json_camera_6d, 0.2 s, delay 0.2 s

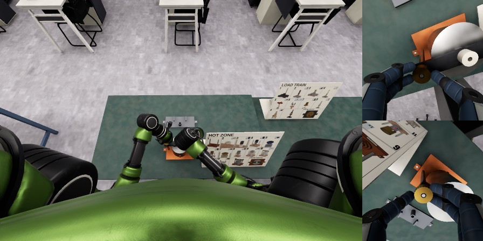R 72 125 794, 0 41 91, -75 61 -27, 25, tips 0 -22 144, 12 20 146, -12 20 146. L -83 127 794, 0 42 91, 90 40 -18, 25, tips 0 22 144, 12 -20 146, -12 -21 146. Base. Head 0 66. Camera 968, 0 -41 -91
{"right": {"position": [0.072, 0.125, 0.794], "rotation": [0.664, 0.681, -0.310, -0.748, 0.606, -0.272], "gripper": 0.025, "thumb": [0.000, -0.022, 0.144], "index": [0.012, 0.020, 0.146], "middle": [-0.012, 0.020, 0.146]}, "left": {"position": [-0.083, 0.127, 0.794], "rotation": [0.436, -0.818, 0.376, 0.900, 0.398, -0.178], "gripper": 0.025, "thumb": [0.000, 0.022, 0.144], "index": [0.012, -0.020, 0.146], "middle": [-0.012, -0.021, 0.146]}, "base": [0.000, 0.000, 0.000], "head": [-0.002, 1.149]}

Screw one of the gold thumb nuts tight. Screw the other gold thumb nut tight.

{"right": {"position": [0.071, 0.124, 0.794], "rotation": [0.997, 0.064, -0.033, -0.072, 0.908, -0.414], "gripper": 0.026, "thumb": [0.000, -0.022, 0.144], "index": [0.012, 0.020, 0.146], "middle": [-0.012, 0.021, 0.146]}, "left": {"position": [-0.084, 0.126, 0.794], "rotation": [-0.335, -0.857, 0.391, 0.942, -0.301, 0.148], "gripper": 0.027, "thumb": [0.000, 0.022, 0.144], "index": [0.012, -0.021, 0.146], "middle": [-0.012, -0.022, 0.146]}, "base": [0.000, 0.000, 0.000], "head": [-0.001, 1.149]}
